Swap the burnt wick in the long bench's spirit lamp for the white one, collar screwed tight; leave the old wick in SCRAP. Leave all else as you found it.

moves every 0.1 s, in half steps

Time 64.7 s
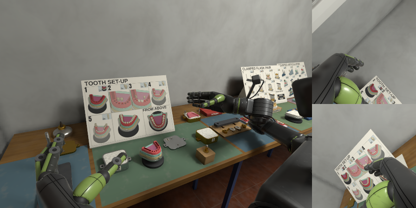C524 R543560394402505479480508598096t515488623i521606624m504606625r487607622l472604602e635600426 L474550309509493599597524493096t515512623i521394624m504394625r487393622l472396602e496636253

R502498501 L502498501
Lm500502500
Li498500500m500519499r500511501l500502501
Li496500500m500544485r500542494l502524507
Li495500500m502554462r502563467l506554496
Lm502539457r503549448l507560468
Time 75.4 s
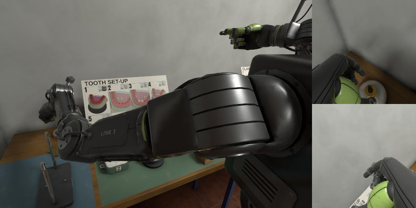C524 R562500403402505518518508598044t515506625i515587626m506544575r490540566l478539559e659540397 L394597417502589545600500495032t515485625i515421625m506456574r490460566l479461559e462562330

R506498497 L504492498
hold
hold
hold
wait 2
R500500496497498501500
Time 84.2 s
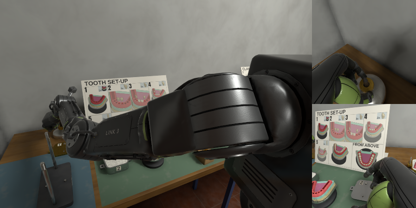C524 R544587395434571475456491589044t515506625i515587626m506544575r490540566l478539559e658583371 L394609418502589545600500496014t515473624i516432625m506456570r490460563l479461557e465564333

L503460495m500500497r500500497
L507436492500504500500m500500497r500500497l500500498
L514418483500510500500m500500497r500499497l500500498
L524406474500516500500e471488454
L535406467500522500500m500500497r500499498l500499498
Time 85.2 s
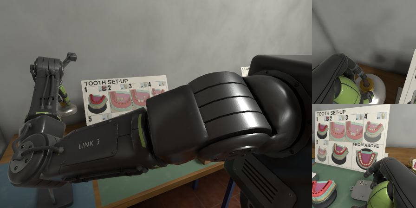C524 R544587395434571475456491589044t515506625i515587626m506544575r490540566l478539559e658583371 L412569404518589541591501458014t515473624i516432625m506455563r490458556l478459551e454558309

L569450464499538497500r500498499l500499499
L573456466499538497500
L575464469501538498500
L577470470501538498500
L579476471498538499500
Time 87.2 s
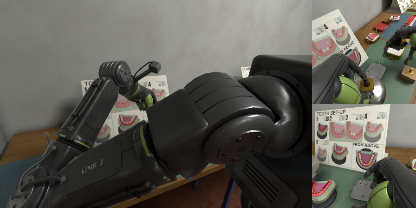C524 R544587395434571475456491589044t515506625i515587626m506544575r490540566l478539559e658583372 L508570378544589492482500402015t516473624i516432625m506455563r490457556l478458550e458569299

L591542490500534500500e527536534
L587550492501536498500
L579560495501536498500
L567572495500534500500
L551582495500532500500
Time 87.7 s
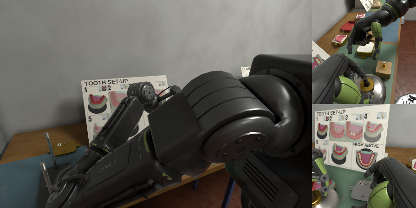C524 R544587395434571475456491589044t515506625i515587626m506544575r490540566l478539559e658583371 L527585376540589479453500412015t516473624i516432625m506455563r490457556l478458550e466579306

L534592497500528500500
L520588498500518500500
L511574497500510500500
L504552498
L501532498
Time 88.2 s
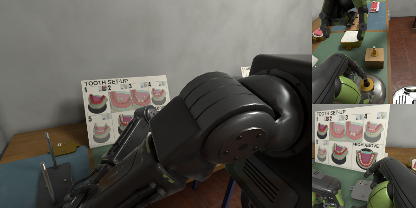C524 R544587395434571475456491589044t515506625i515587626m506544575r490540566l478539559e658583371 L532607375536589472440499420015t516473624i516432625m506455563r490457556l478458550e472585303

L501514498
hold
hold
hold
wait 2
L500500500
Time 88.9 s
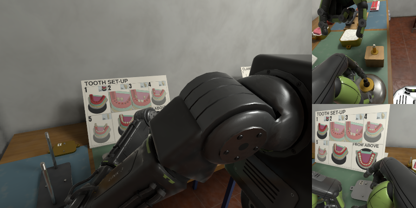C524 R544587395434571475456491589044t515506625i515587626m506544575r490540566l478539559e658583371 L533609376536589472440500420015t516473624i516432625m506455563r490457556l478458550e473585303

hold
hold
L501500498t502484496i501515496
Lt500495499i500505499
Lt500501500i500499500
Lt500503500i500497500
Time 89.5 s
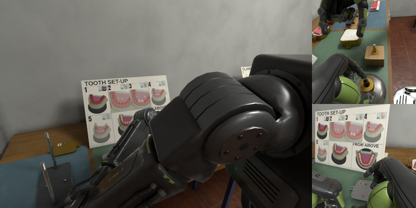C524 R544587395434571475456491589044t515506625i515587626m506544575r490540566l478539559e658583371 L532609376536589473440500420016t516474624i516431625m506455563r490457556l478458550e473585303

Lt500505500i500495500
Lt500507500i500494500m500501505r500502504l500502504
Li500496500m500502507l500501503
Lt500503500m500501507r500502507l501502505
L501498498502502501500m500500506r500500504l501501503
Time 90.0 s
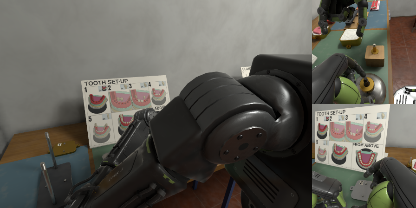C524 R544587395434571475456491589044t515506625i515587626m506544575r490540566l478539559e658583372 L532609376536589472440500420026t516482624i516425625m506457570r490459560l478460554e473585303

L504496498507508504500t499500500r500500504
L504496498511516509500i499500500m500499503l500500502
L504496498515520511500r500500502
L505496496518524513500m500500501r500500502l500500502
L506496494519526515500
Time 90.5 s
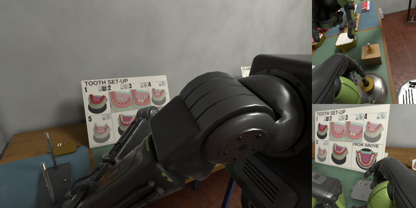C524 R544587395434571475456491589044t515506625i515587626m506544575r490540566l478539559e658583371 L532609375525594478428503430027t515482624i515424625m506456574r490459565l478461558e472584305

L506496494519524515500r500501501l501500501
L505496496518524513500l501500501
R501498498500498500500 L506496494518526513500e501500510
R499504495498492499500 L506496494519526515500
R497510494496486500500 L506494497517524514500
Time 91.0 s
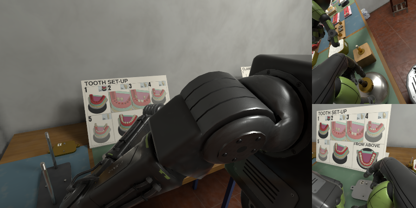C524 R544588394435571472453491588044t515506625i515587626m506544575r490540566l478539559e658583372 L533608375508599492414503450027t515482624i515424625m506457574r490460566l479461559e471583307

R494516490495478501500 L505496496515520511500
R492520486494472503500 L503498495513524510500
R490522485492470502500 L502498497509552505500
R492524486493470500500 L501498498502582501500
R491524488493470500500 L500500500498596499500e516490581
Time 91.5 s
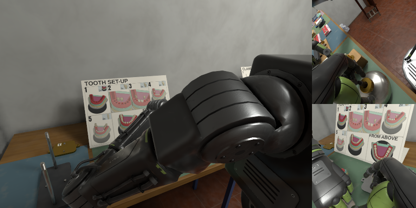C524 R542594390444568453433496574044t515506625i515587626m506544575r490540566l478539559e659578377 L533608375500600500400500491027t515482624i515424625m506457574r490460566l479461559e470581315

R491524488492468502500 L501498498500598500500
R490522485492468502500 L504498498500598500500e519476587
R490522481492470502500 L503498499500600500500e505446595
R484530472495472501500 L501498498500600500500e500424597
R479538465495478501500 L499496497500598500500e505416593
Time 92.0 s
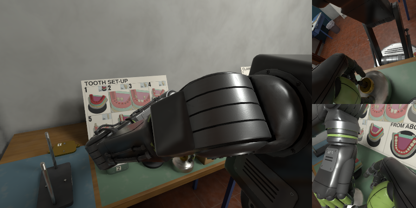C524 R539600387457563435416499555044t515506625i515587626m506544575r490540566l478539559e651577380 L533608375500600500428500569027t515482624i515424625m506457574r490460566l479461559e474570339

R481536464497488501500 L499498497498598499500e516414590
R487528470500496500500 L499498497498590499500e523416580
R493514480 L499498497500558500500
hold
L501500498500502500500
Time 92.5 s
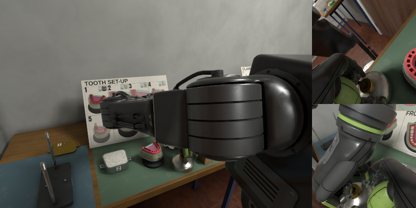C524 R536608379463562431412500547044t515506625i515587626m506544575r490540566l478539559e648581379 L533608375500600500492500600027t515482624i515424625m506457574r490460566l479461559e477554355

hold
hold
L501498498
R500504493 Lt500495500i500505500e500492504
R497514485
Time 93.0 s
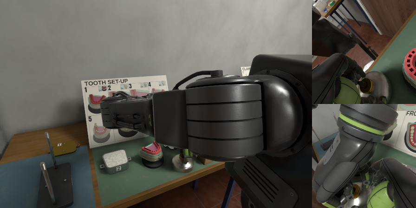C524 R536608379463562431412500547044t515506625i515587626m506544575r490540566l478539559e648581378 L533608375500600500492500600026t515482624i515425625m506457574r490460566l479461559e477554355

R494520478 Lt500495500i500506500e498490503
R496520479 Lt500496500i500506500
R497518485 Lt500496500i500506500
R500512493 Lt500496500i500503500
R501508498 Lt501496499i501506499
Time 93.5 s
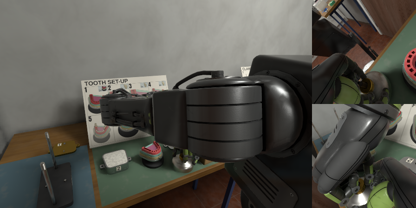C524 R534613375463562431412500547044t515506625i515587626m506544575r490540566l478539559e647584376 L533608375500600500492500600016t515476625i515432626m506457574r490460566l479461559e477552356

R501508498 Lt501486497i502515496m500500497r500500498l500500498
R501508498t500503500i500497500m500500499 Lt502478493i504524492r500500497
Rt499507500i500493500m500500497r500501498l501500499 Lt502475492i504526491m500500497r500500497l500500497
Rr500500497l501500497 Lt502474491i504527490m500500497r500500497
Rm500500497r500500497 Lm500500497r500500497l501499498
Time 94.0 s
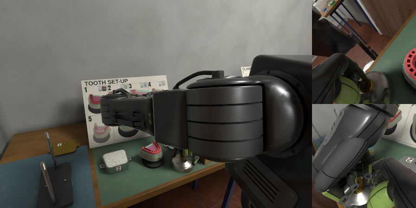C524 R534614375462562431412499547044t516506625i516587626m506544572r490540564l479539558e647584376 L533608375500600500492500600014t515474624i515433626m506457570r490460563l479461556e477552356

Rm500500497r500500497l500500498 Lm500500497r500500497l501499498
R502506497m500500497l500501498 Lm500500497r500500497l500499498
R502508497m500500497r500501498
Rm500500497r500501498l500501498 Lt503475492m500500497r500499497l500500498
Rt497507500m500500497r500501498l500501498
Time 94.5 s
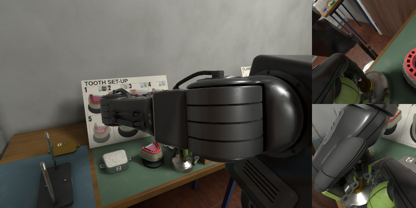C524 R534614375462561431412499547044t517506625i516587626m506544568r490541561l479540555e647584376 L533608375500600500492500600014t515474624i515433625m507457566r490460559l479459554e477552356

R502508497t497506500i499495500r500501498 Lm500499497l500499498
hold
Lr499499499l500499499
Rt497505500i500496500
hold
Ri499496500m500500501 Lm500499500r500498499
Rt496505500r500500501 L501498498500498500500e499492502
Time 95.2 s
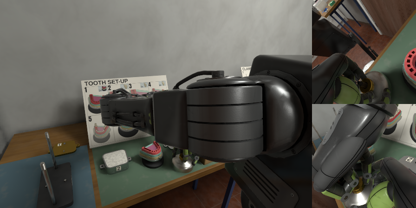C524 R534614375462561431412499547044t517506625i517587626m506544566r490542558l478541553e646584376 L533608375500600500492500600014t515474624i515433625m507455563r490458556l478458551e477552356

Rt496504500i499497500l501499501 L501498498500494500500e496484502
Rm500500501 L501498498500488500500e493484500
Rr500500501 L499498497500482500500
Rm500500501l500500501 L499498497500478500500
Rm500500501 L501498498500472500500
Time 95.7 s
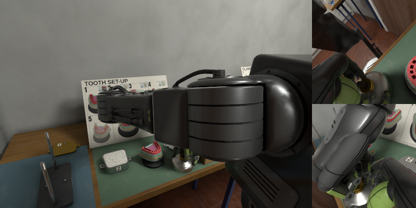C524 R534614375462561431412500547045t517506625i516587625m506544567r490542560l479540554e646584375 L533608375500600500479500598015t515474624i515434625m507455563r490457556l478458551e475550355

L501498498500464500500
Rt496503500i499498500m500500501r500500501 L501498498500456500500
L501498498500450500500
L499498497500436500500
Rt496504500i499497500 L499498497502414501500
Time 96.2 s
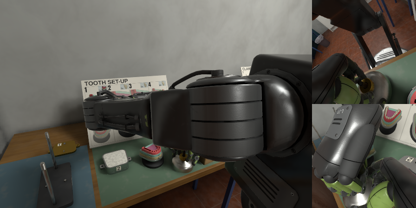C524 R534614375462561431412500547045t517505625i516587625m506544568r490542561l479540555e646584375 L533608375500600499444500583015t516474624i515434625m507455563r490457556l478458551e467551346

L501498498502398501500
L501498498500394500500
L499498497501394498500
Rt496503500i499498500 L501498498503400499500
L501498498502406501500
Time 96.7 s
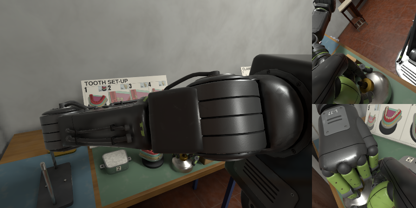C524 R534614375462561431412500547045t517506625i516587625m506544568r490542561l479540555e646584375 L533608375500600500400500493015t515474624i515434625m507455563r490457556l478458551e455551325

Rm500500501l500500501 L502496497500408500500e484508443
L502498497500410500500e499540442
Rr500499501 L504498498502406501500e517572445
L502498497501402503500
L501496498502396501500e542580487
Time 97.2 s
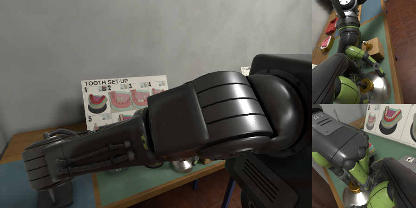C524 R534614375462561431412500547045t517505624i516587625m506544569r490541562l478540556e646584375 L533608375500600499435500424015t514474624i515433625m507455563r490457556l478458551e456562312

Ri499499500 L502496501502392501500
Rt497503500m500500501 L502496501501392503500
L502496501501394503500
L503496499501428503500
L504496498501472503500
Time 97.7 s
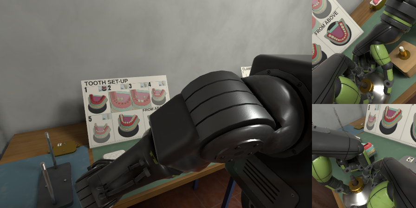C524 R534614375462561430412500547045t517506624i517588625m506544570r490541562l478540556e646584375 L533608375501600500528500404015t514474624i515434625m507455563r490457556l478458551e475584316

hold
L501496498499500502500
hold
Lt503478493i504523492
Lt501491498i501510498
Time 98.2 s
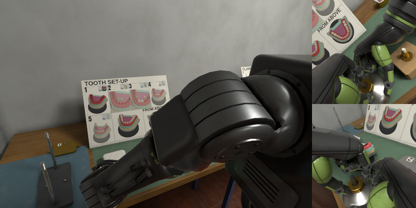C524 R534614375462561430412500547045t517505624i517588625m506544570r490541562l478540556e646584375 L533608375500600500530500405015t515474624i515433626m507455563r490457556l478458551e476585317

L501496498500502500500t500501500i500499500
L503496499500512500500t500503500i500497500
L501496498500524500500t500504500i500496500
L499498497500548500500t500507500i500493500m500501504r500502504l501502502e447454484
L501500498500572500500t500505500m500502507r500501504l501502503
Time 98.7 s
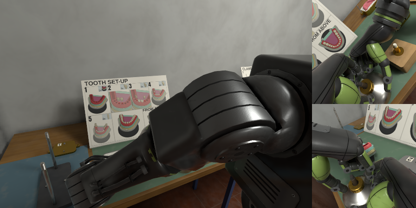C524 R534614375462561431412500547045t517506624i517588625m506544570r490541562l478540556e646584375 L533608375500600500503500400025t514480624i515426626m507455565r490458558l479459552e470580315

L499500497500592500500i500497500m500502508r500502507l500502506
L499500497498604499500t501500500m500500506
Rt496503500i499497500 L501500498499604497500i500498500m500500504r500500503
L501498498499600497500r500500502l501500502e462420518
Rm500500499 L500498500499594497500r500500502e473420542
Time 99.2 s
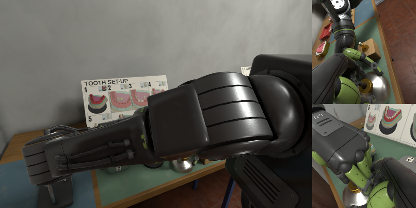C524 R534614375462561431412500547045t517505624i517588625m506544570r490541562l478540556e646584375 L533608374499600499421499438026t515481624i515425626m507457573r490459564l479461558e455559314

Rt496502500i499498500 L499498502501588498500m500500501l500500502e486436549
Ri499499500m500499500 L499498502501586498500r500500501l500500501
Rt497501500m500500501r500500501l501499501 L500498500499592497500i500501500
Ri499500500m500500502 L501498498498600499500
Rr500500502l500500501 L501498498498606499500
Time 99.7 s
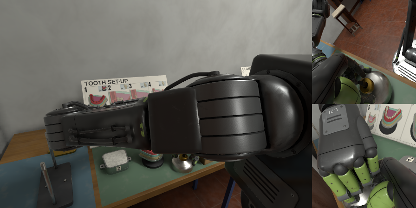C524 R534614375463561431412500547046t518505624i517588625m506544571r490540563l479539557e646584375 L533608375500600500402500522025t515481624i515425626m507457574r490459565l479461559e457552329

Rt497502500i499499500l500500501 L501498498498610499500e549504588
Rt496504500i499496500r499500500 L501500498500612500500
Rt495505500m500500499r500500498l500500499 L502498501500610500500
Rm500500498l500501498 L501498498499610502500
Rt495504500r500501498 L501498498501610503500e563490571
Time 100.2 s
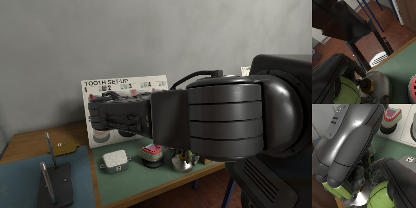C524 R534614375463561430412500547046t518505624i516588625m506544570r490541562l478540556e646584375 L533608374501600500469501595025t515481624i515425626m507457574r490459565l479461559e471553350

Rt496503500i499498500 L500500500501574503500
Rt496502500
Ri499498500m500500501r500500501l501499501
hold
Rr500499502 Lt500496500i500505500
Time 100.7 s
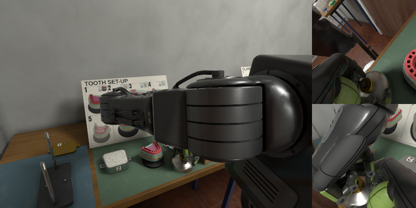C524 R534614375463561431412500547046t518505624i516589625m506544570r490541562l479540556e646584375 L533608375500600500491500600025t515481624i515426626m507457574r490459565l479461559e477551356

Rm500500501l500500501 L501498498t500495500i500506500
L500498496t500495500i500506500
Lt500496500i500506500
Lt500496500i500507500
L501498498500498500500t500498499i500504499
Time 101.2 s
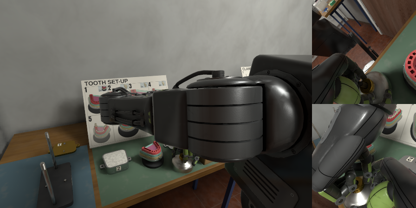C524 R534614375462561431412500547046t518505624i516589625m506544571r490540563l479540557e646584375 L533608374500600500491500600017t515476625i515433626m507457574r490459565l479461559e477551356

L501498498500496500500t500491498i501510497m500500498r500500499l500500499
L500500500500488500500t501485496i503515495m500500497r500500497l501500497
L500498500500478500500t501482496i503517495m500500497
Rm500500501 L501498498500454500500i503517495m500500497r500500497l501499497
L501498498500430500500t503483496i502518495m500500497r500500497
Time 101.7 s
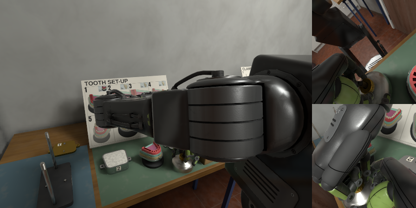C524 R534614375462561431412500547046t518505624i516589625m506544572r490540563l479540557e646584375 L533608374500600500464500593015t514475624i516434625m507457570r490459562l479460556e474552353

L499498497500410500500m500500497l500500498e448500442
L499498497502396501500m500500497r500500497l500500498
L501498498502390501500
L501498498500390500500m500500497r500499497l500499498
L500498500501394498500
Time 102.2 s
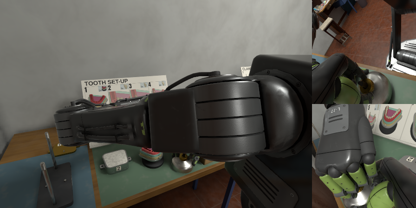C524 R534614375462561431412500547046t518505624i516589625m506544572r490540563l479540557e646584375 L533608375500600499402500522015t514475624i515434626m507456566r490459558l479460553e459552333

L501498498501398498500m500500497l500499498e460482424
L501498498500402500500m500499498r499499499
L502498497500408500500e486516439
L502498497502412501500e502550439
L504498498502410501500e518574444
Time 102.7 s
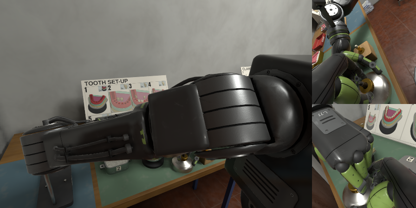C524 R534614375463561430412500547046t518505624i516589625m506544572r490540563l479540557e646584375 L533608375500600499421500438015t514474624i515433626m507456563r490458557l478459551e453555316

L504498498501406503500e530582460
L503496499501398503500
L503496499502392501500
L502496501502390501500
L502496501501392503500
